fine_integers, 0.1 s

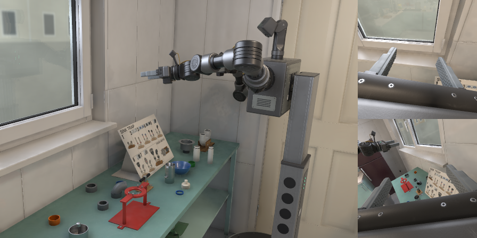R 447 -16 560, 35 94 -7, 93 -35 -9, 110. L 483 566 575, 94 27 -18, 23 -94 -24, 80. Camera -394 1822 779, 47 -84 -25, -87 -50 5
44710,-1646,56044,-15563,-9781,-13574,11000,48299,56587,57507,-21855,-417,-17606,8000

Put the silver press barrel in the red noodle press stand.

44588,-1640,56120,-15545,-9797,-13574,11000,50941,56441,52050,-22449,-1167,-16729,8000
